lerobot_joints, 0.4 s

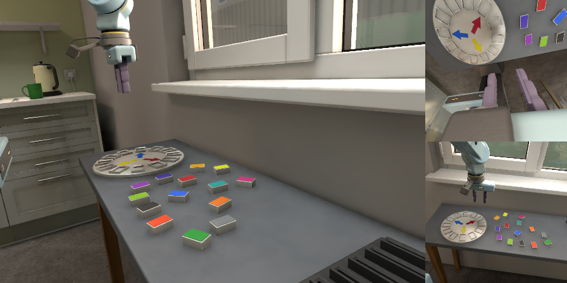R joints 28 24 1 110 -14 54 -41, 467 -209 219, 0 0 -100, -1 -100 0, 32. Torso joints 514. Camera 299 -921 245, 48 85 -24, 86 -51 -7
{"j1.pos": 27.7, "j2.pos": 24.0, "j3.pos": 0.5, "j4.pos": 110.4, "j5.pos": -14.4, "j6.pos": 53.6, "j7.pos": -40.8, "grip.pos": 44, "t1.pos": 514.3}

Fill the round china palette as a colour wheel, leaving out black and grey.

{"j1.pos": 31.4, "j2.pos": 37.1, "j3.pos": 0.0, "j4.pos": 101.5, "j5.pos": -12.7, "j6.pos": 48.3, "j7.pos": -42.7, "grip.pos": 44, "t1.pos": 514.2}
